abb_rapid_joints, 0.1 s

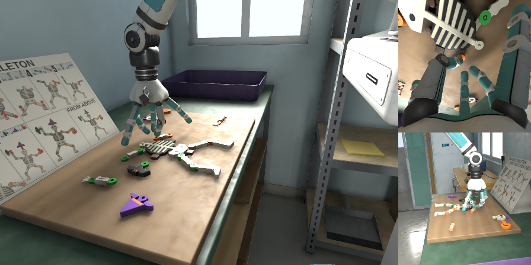R joints 5 49 92 0 38 24, 635 -46 54, 0 0 -100, 88 -48 0, 21, tips 0 -19 147, 105 -34 136, 11 15 147, -11 15 147, -107 -35 134. Torso joints 712. Base. Camera 270 527 325, 33 -86 -39, -94 -35 -4
MoveAbsJ [4.6,49.4,92.2,-0.2,38.3,24.1], vmax, fine, tool0;
g_MoveTo 21.0;
Set_thumb [0.0,-18.9,147.2];
Set_index [104.7,-34.4,136.1];
Set_middle [10.9,14.7,146.7];
Set_ring [-10.9,14.7,147.1];
Set_little [-106.9,-34.9,134.2];
Set_torso [712.5];
Set_base [0.0,0.0,0.0];

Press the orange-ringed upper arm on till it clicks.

MoveAbsJ [4.4,50.4,91.7,-0.2,37.7,24.3], vmax, fine, tool0;
Set_thumb [0.0,-18.6,146.4];
Set_index [111.7,-36.4,130.1];
Set_middle [11.4,15.0,146.8];
Set_ring [-11.0,14.8,146.3];
Set_little [-111.9,-36.1,130.3];
Set_base [0.1,0.0,0.0];
